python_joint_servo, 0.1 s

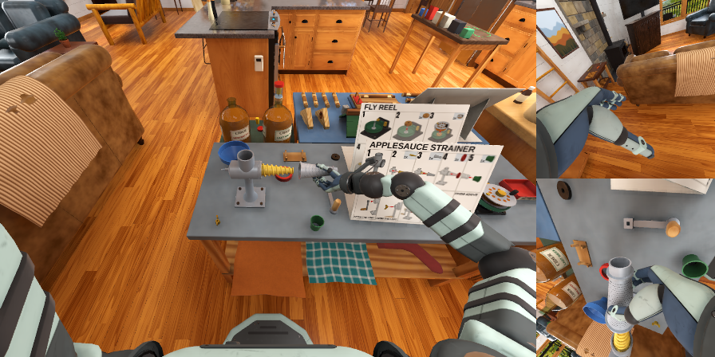R joints 56 57 122 103 42 10 77, 593 -171 168, 74 67 -1, -1 0 -100, 35, tips 13 16 104, 20 62 105, 5 64 105, -8 36 47. L joints 166 -15 -30 81 55 -63 55, 407 443 571, 40 28 -87, 57 -82 0, 81, tips 13 10 103, 18 -89 104, 3 -89 105, -11 -90 102. Torso joints 751. Base. Head 0 50. Camera 131 -1 680, 64 0 -77, 0 -100 0
right.servo_j([0.978, 0.995, 2.123, 1.795, 0.739, 0.168, 1.340])
right.gripper.move(0.035)
right.move_thumb(0.013, 0.016, 0.104)
right.move_index(0.020, 0.062, 0.105)
right.move_middle(0.005, 0.064, 0.105)
right.move_ring(-0.008, 0.036, 0.047)
left.servo_j([2.893, -0.257, -0.532, 1.419, 0.954, -1.096, 0.962])
left.gripper.move(0.081)
left.move_thumb(0.013, 0.010, 0.103)
left.move_index(0.018, -0.089, 0.104)
left.move_middle(0.003, -0.089, 0.105)
left.move_ring(-0.011, -0.090, 0.102)
torso.move(0.751)
base.move(0.000, 0.000, 0.000)
head.move(0.000, 0.872)

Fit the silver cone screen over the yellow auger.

right.servo_j([0.979, 0.983, 2.118, 1.797, 0.736, 0.182, 1.342])
right.gripper.move(0.020)
right.move_thumb(0.016, 0.046, 0.094)
right.move_index(0.019, 0.047, 0.101)
right.move_middle(0.005, 0.050, 0.101)
base.move(0.000, 0.000, 0.001)
